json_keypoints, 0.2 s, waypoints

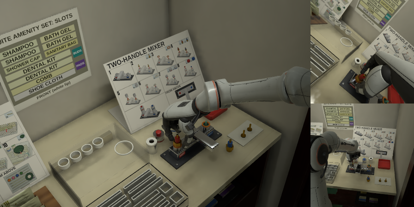R 614 25 84, -1 1 -100, 99 15 -1, 23, tips 21 36 177, 21 97 178, 9 62 105, -14 57 94, -31 56 84. Base. Camera -11 595 964, 61 -47 -64, -64 -76 -6
{"arm": {"points": [614.6, 23.7, 203.7, 592.5, 21.7, 83.8, 634.6, 28.0, 83.5], "thumb": [20.9, 35.8, 176.7], "index": [21.3, 97.5, 178.3], "middle": [9.2, 62.0, 104.9], "ring": [-14.3, 57.3, 93.7], "little": [-30.7, 55.8, 84.1]}, "base": [0.0, 0.0, 0.000]}

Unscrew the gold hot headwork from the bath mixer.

{"arm": {"points": [614.8, 25.0, 204.0, 592.8, 26.9, 84.1, 634.6, 23.3, 83.8], "thumb": [21.4, 36.0, 176.2], "index": [21.0, 97.6, 177.4], "middle": [9.1, 62.1, 104.7], "ring": [-14.3, 57.3, 92.8], "little": [-30.1, 55.9, 84.1]}}
